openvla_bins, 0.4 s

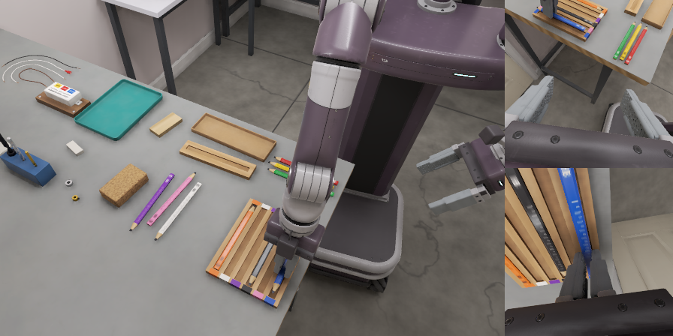R 63 194 720, -13 78 61, 89 36 -28, 11. L 350 36 719, -74 42 53, 9 -72 69, 94. Camera 1522, 1 -63 -78

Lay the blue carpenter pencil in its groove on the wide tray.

128 134 134 128 128 128 0 128 128 128 128 128 128 255
